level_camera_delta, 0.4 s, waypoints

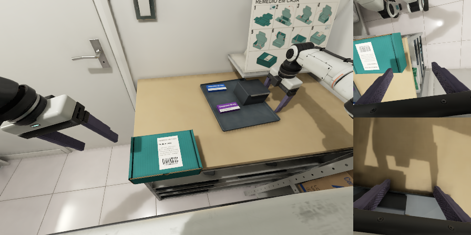R 481 492 489, 14 99 3, 21 0 -98, 112. L -233 351 184, 23 97 12, -96 24 -13, 100. Base. Head -8 52. Camera 1352, 0 79 61, 100 0 0

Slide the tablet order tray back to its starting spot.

R462502493498494508500 L499500500500501500500 B500500500 E499500
